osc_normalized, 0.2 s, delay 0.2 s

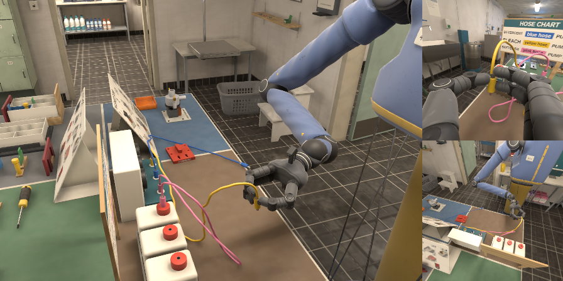R 606 -2 227, 89 44 -11, 45 -89 2, 6, tips 0 -16 158, 15 10 161, -15 15 160. Base. Camera 900 582 764, -26 -83 -49, -96 29 0

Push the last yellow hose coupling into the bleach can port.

[0.271, 0.104, -0.017, 0.016, -0.065, -0.101, 1.00, 0.000, 0.000, 0.000, 0.000, 0.000, 0.000, 0.000, 0.000, 0.000, 0.000, 0.000, 0.000]
